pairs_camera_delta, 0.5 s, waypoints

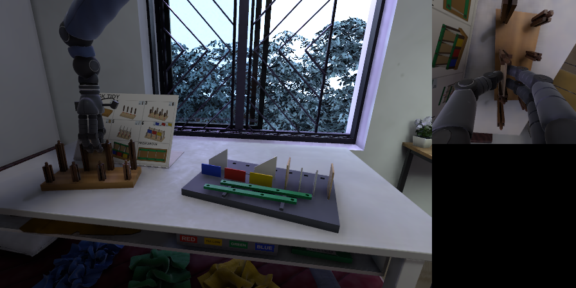R -414 8 786, 0 98 21, 9 21 -97, 1, tips 0 -13 177, 15 11 178, -15 11 178. Base. Camera 367, 1 -95 -31

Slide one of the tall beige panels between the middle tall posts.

position x=+0 y=+0 z=+0 grip=+13 thumb thumb_x=+0 thumb_y=-6 thumb_z=-1 index index_x=+0 index_y=+6 index_z=+0 middle middle_x=+0 middle_y=+6 middle_z=+0 | base forward=+0 left=+0 turn_left=+0.0
